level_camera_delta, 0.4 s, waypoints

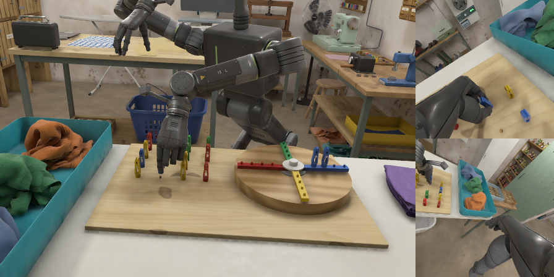R -246 237 1235, 0 100 0, -62 0 -78, 96, tips 15 -12 123, 21 106 124, 4 106 125, -13 107 122, -28 104 102. L -104 459 806, -16 99 1, 4 0 100, 1, tips 15 -34 124, 16 -56 126, 7 -44 74, -10 -40 66, -21 -39 59. Base. Camera 510, 2 42 91, 100 -4 0

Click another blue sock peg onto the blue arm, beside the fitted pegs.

R500500500 L566444502500500500499t501486496i502514495m500500495r500500495l501500496 B500500500
